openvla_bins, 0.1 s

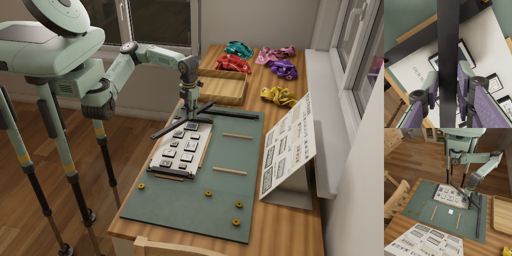R -10 -71 1483, 2 80 60, 71 41 -57, 21. Base. Camera 922, -2 -81 -59

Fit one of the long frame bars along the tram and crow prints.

111 136 117 127 111 115 25 128 128 128
